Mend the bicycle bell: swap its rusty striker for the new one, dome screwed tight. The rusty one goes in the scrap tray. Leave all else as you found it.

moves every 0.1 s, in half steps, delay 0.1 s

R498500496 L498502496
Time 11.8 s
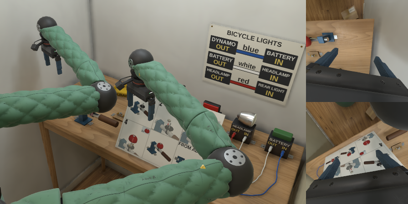C533 R491670488500600501433500574110e540630375 L381675582500600500432500574110e448649482

R508498503
R526500510 L494500501
R541500512
R546500514
R544500515
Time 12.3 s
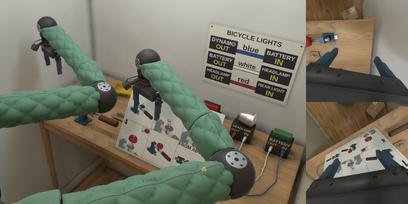C533 R498670490500600500433500574110e541630373 L381675582500600500432499574110e448649482

R542500514
R528500509
R511500504
hold
hold
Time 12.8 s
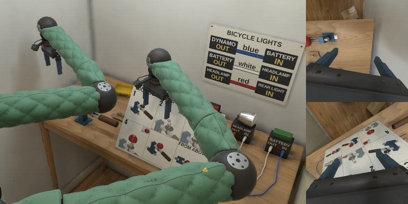C533 R506670492500600500433500574110e541629372 L381675582500600500432500574110e448649482

hold
hold
R494498501
R492498501
hold
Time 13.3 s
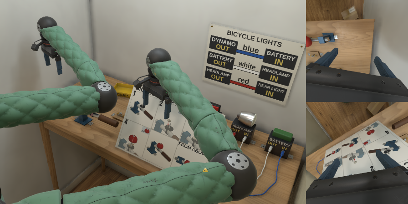C533 R506670492500600501433500574110e542629372 L381675582500600500432499574110e448649482

R493500503
hold
hold
L494502501
R496500500 L491502500 B500500499
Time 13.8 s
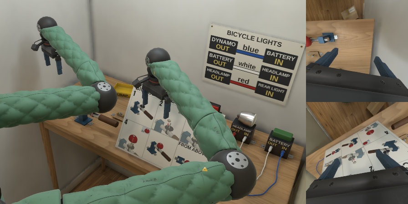C533 R506670492500600501433500574110e541629372 L381675582500600500432500574110e448649482

L487500499 B500501497
L482500499500498500500 B500502495
L478500499500496500500 B500503493
L473502499500496500500 B499503492
L471502498500496500500 B499503490
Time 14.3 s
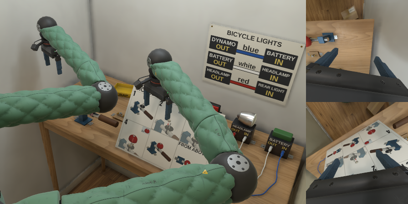C533 R507670490500600501434500575110e541629370 L381674582500600501432499573110e448649483

L466502498500496500500 B500504489
L463502498500496500500 B500505488
L457500494500494500500 B499506485
L452496489500492500500 B499506484
L449490484502492499500 B500506483
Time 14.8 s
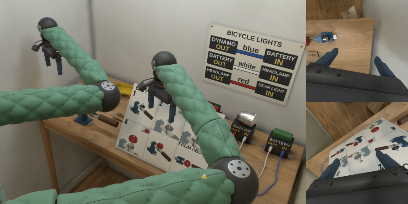C533 R512671487500600500437500578110e540629363 L381676583499600500432500573110e450649483

L445492486502494499500 B500506482
L445496492500494500500 B499506481
L441500494498492501500 B499507480
L440500496500490500500 B500508479
L437502496500490500500 B500508478
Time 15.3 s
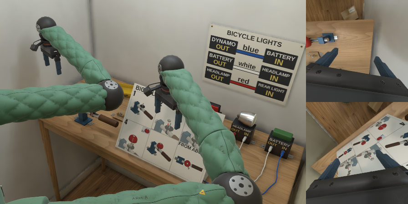C533 R517670477500600501443500582110e538629351 L380675581500600501432500573110e453649486

L436500496500490500500 B499508477
L432498492500490500500 B499509476
L431496491500490500500 B500509476
L431500492500490500500 B500508475
L431500494498490501500e486530518 B499509475
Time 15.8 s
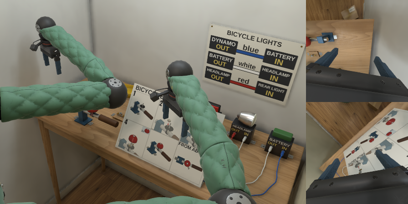C533 R524670466500600500450500587110e534629340 L380675582500600501432500573110e456648490

L430498490498490501500 B499509475
L428498493500490500500 B499509474
L428498492500490500500 B499509474
L431498490500490500500 B499509475
L430498490500490500500 B500509475
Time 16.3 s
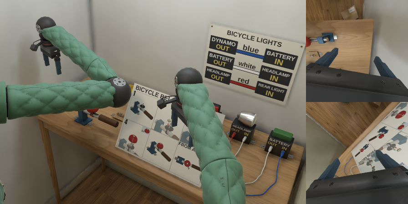C533 R530670454500600500458500591110e528629327 L380675582500600500432500573110e459650494

L434500493500490500500 B500509476
L434500494500490500500 B499509476
L434500493500490500500 B499509476
L433498491500490500500e492528506 B499508477
L438498493500492500500e494528503 B499507478
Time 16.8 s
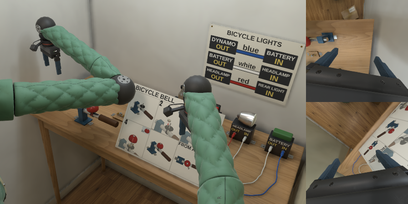C533 R535670442500600500467500594110e522629315 L380675582501600500432500573110e462649500

L442498493499492501500 B500508478
L444498494499492501500 B500508479
L449500496500492500500 B499507482
L447500495500492500500 B499506482
L451498494500494500500 B500506483
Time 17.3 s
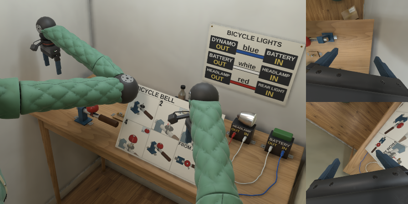C533 R538670432500600500474500597110e515629306 L380675582500600500432500573110e465650504

L454498494502494501500 B500506484
L461500495500494500500 B499505486
L465500496500496500500 B499504488
L465498497500496500500 B500504489
L471498496500496500500 B500503490
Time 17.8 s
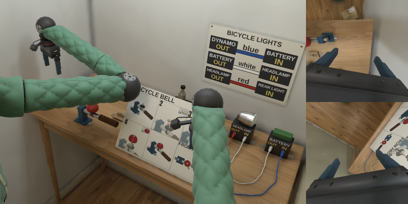C533 R540670424500600500479500598110e510629299 L380675582500600501432500573110e467650507

L477500498 B500503492
L481500496500498500500 B500502494
L484500499 B500502495
L488498499500498500500
hold
